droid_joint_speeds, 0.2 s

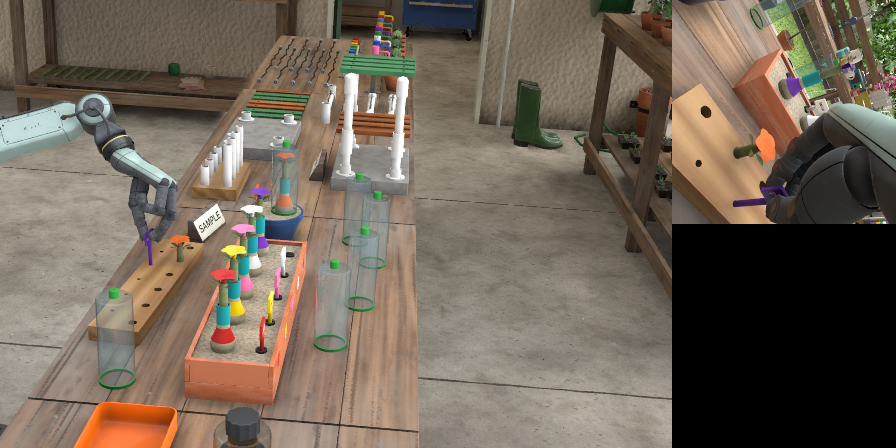R joints -31 -5 110 -40 -76 17, 519 101 97, 12 -46 -88, 99 10 8, 1, tips 20 45 148, 31 67 150, 8 65 150, -13 49 78. Torso joints 743. Base. Camera 1270 -1466 817, -22 90 -37, 97 25 5

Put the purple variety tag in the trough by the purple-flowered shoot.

[0.01, 0.07, 0.26, 0.05, -0.25, -0.22, 1.00, 0.000, 0.008, -0.003, -0.001, -0.006, -0.003, -0.002, -0.009, -0.004, 0.000, 0.000, -0.007, 0.000, 0.000, 0.000, 0.00]
